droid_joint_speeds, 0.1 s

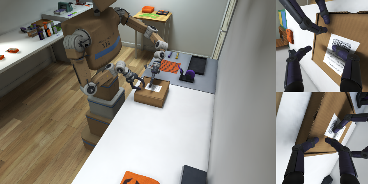R joints 10 11 -60 119 47 -79 -13, 357 -55 101, 54 29 -79, 69 38 61, 16, tips 0 -17 146, 0 16 147. L joints 65 14 -78 69 -54 6 60, 421 -31 118, -3 -69 -72, -24 70 -67, 58, tips 0 37 146, 0 -38 147. Torso joints 553. Base. Camera 731 -1048 947, -29 71 -64, 93 38 0

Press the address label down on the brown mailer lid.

[0.00, 0.00, 0.00, 0.00, 0.00, 0.00, 0.00, 0.83, 0.000, 0.000, 0.000, 0.000, 0.000, 0.000, 0.06, -0.09, -0.03, -0.24, -0.01, 0.12, -0.09, 0.50, 0.000, 0.011, -0.005, 0.000, 0.000, 0.000, 0.000, 0.000, 0.000, 0.00]
